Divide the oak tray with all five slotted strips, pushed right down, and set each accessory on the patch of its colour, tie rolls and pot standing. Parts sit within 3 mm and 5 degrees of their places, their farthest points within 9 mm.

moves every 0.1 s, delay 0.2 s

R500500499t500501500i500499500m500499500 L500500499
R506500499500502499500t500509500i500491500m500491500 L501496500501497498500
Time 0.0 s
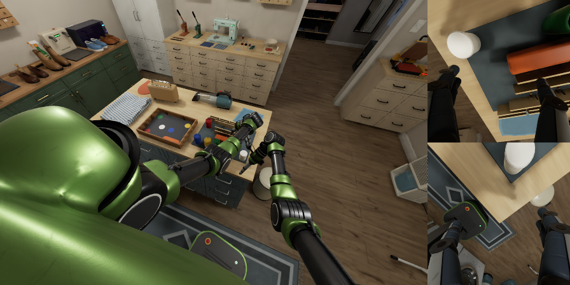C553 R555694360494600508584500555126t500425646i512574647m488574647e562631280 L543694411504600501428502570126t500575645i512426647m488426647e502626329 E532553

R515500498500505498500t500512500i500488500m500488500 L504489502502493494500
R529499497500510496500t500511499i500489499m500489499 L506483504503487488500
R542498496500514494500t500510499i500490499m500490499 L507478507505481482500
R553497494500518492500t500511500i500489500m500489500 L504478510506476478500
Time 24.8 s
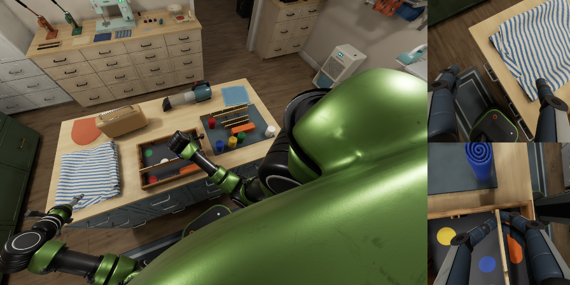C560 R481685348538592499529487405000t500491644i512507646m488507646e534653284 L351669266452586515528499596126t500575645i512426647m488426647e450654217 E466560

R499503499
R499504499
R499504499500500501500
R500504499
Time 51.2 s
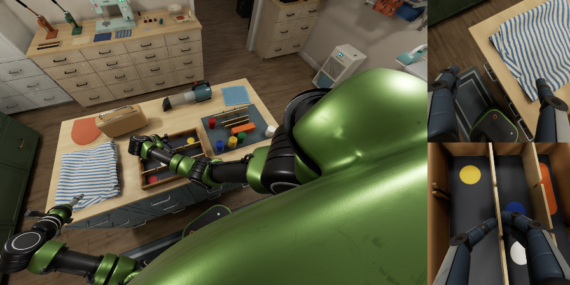C560 R439696356554584505530487406005t500489644i512511647m488511646e493638301 L351669266452586515528499596126t500575645i512426647m488426647e450654217 E466560

R515459519520502504500t500494501i500505501m500505501
R525468530529503506500
R535479538536502507500
R542487542538500508500
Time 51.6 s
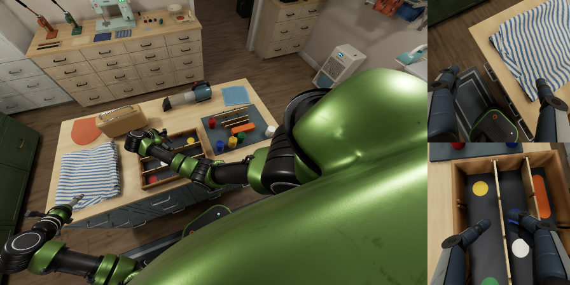C560 R441683359551585514529498404027t500478645i512522646m488522646e497640299 L351669266452586515528499596126t500575645i512426647m488426647e450654217 E466560

R547492543539496507500
R549493543538491506500
R549493541536485505500
R547494539533479505500
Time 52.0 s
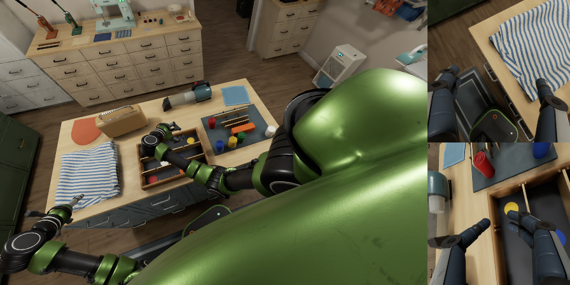C560 R454676375543575550526543413029t500477645i512522647m488522647e513648293 L351669266452586515528499596126t500575645i512426647m488426647e450654217 E466560

R541497535525474505500
R534501530516472506500
R526505526505472509500
R520508524496473512500
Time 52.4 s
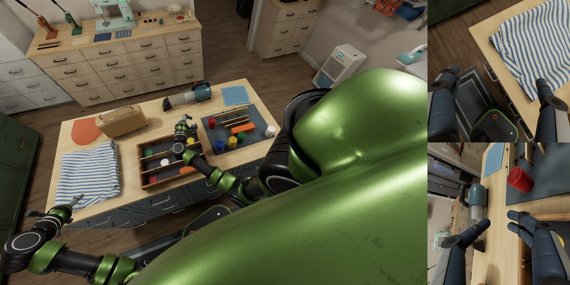C560 R470672391523551583537574445028t500477645i512522647m488522647e534653284 L351669266452586515528499596126t500575645i512426647m488426647e450654217 E466560

R516509523488474515500
R514506522483476518500
R513501521479477519500
R515497521478479518500
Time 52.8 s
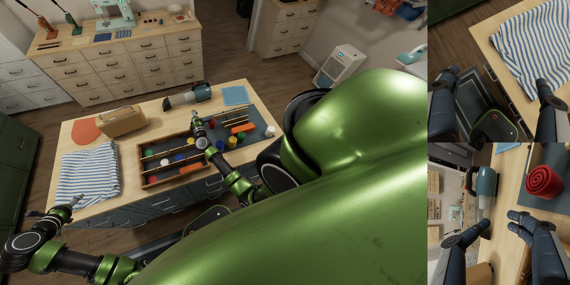C560 R477674401487552584543580458028t500477645i512522647m488522647e543654276 L351668266452586515528499596126t500575645i512426647m488426647e449654217 E466560

R523500523475481511500
R531499525473483504500
R542501528471488494500
R552503529469494486500
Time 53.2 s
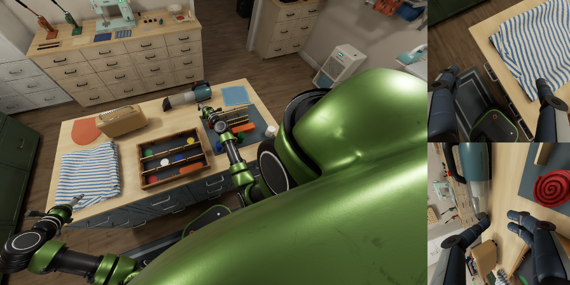C560 R482674409454566560539576447028t500477645i512522647m488522647e539654283 L351669266452586515528499596126t500575645i512426647m488426647e450654217 E466560

R559504529468501481500
R561503527468506478500
R559503523470512477500
R555504519472515477500
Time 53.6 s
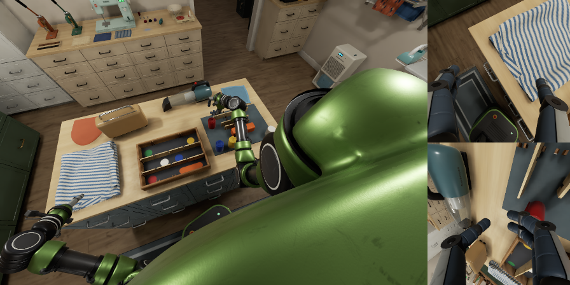C560 R499675419459587527552546428029t500477645i512522647m488522647e538650306 L351668266452586515528499596126t500575645i512426647m488426647e450654216 E466560

R548512516475518478500
R540521514479517481500
R525527509487512487500
R512527504
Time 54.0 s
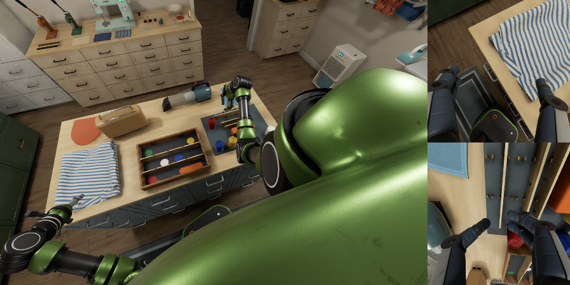C560 R521678427487599497545503411029t500477645i512522647m488522647e539640327 L351668266452586515528499596126t500575645i512426647m488426647e450654216 E466560

R503518500
R500508498
hold
hold
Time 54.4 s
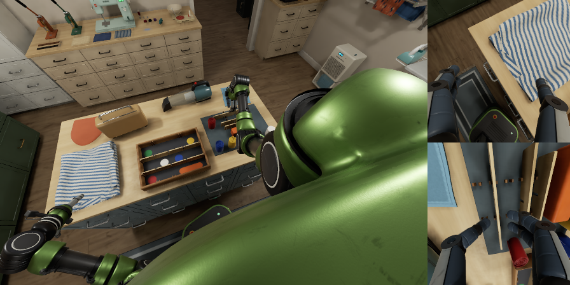C560 R528686429497599486534487407029t500477645i512522647m488522647e538636334 L351668266452586515528499596126t500575645i512426647m488426647e450654216 E466560

hold
hold
hold
hold
R499499498
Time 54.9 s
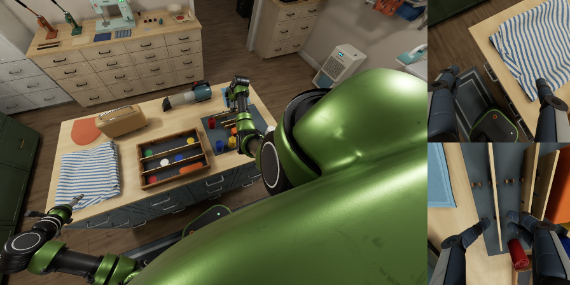C560 R527687429497599486535488407029t500477645i512522647m488522647e538636333 L351668266452586515528499596126t500575645i512426647m488426647e450654216 E466560

hold
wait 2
R500503499500501500500t500504500i500495500m500495500
R500507498t500505500i500494500m500494500
R500510498i500494500m500494500
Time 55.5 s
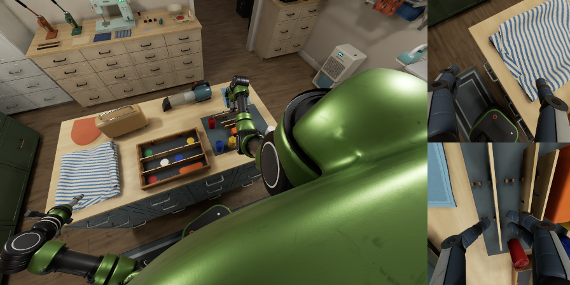C560 R527687429497599486535488407029t500477645i512522647m488522647e538636333 L351668266452586515528499596126t500575645i512426647m488426647e450654216 E466560

R500513498t500505500i500494500m500494500
R500514499t500505500i500494500m500494500
R500514498t500505500i500494500m500494500
R500512499t500505500i500494499m500494499
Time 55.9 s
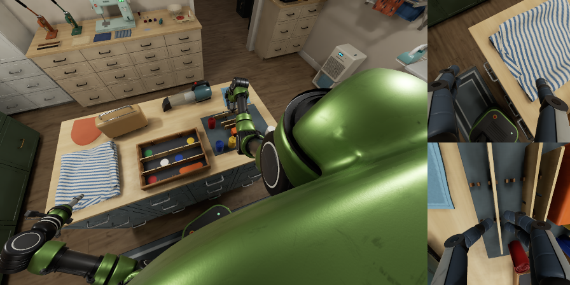C560 R527690429497599486534488407017t500482645i512516647m488516647e538637333 L351668266452586515528499596126t500575645i512426647m488426647e450654216 E466560

R500511498t500505500i500494499m500494499
R500508499t500505500i500494500m500495500
R499506499t500499500m500500501
Rt500509496i500493497m500493497
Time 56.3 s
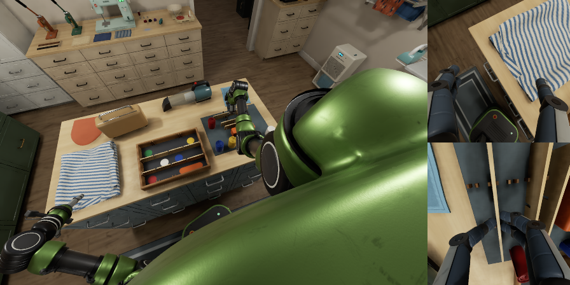C560 R527695429497599486534488407004t500488645i512509647m488509646e538637333 L351668266452586515528499596126t500575645i512426647m488426647e450654216 E466560

Rt500520489i500486492m500485492
R500501499t500527484i500480488m500479488
Rt500525485m500480489
Ri500480489
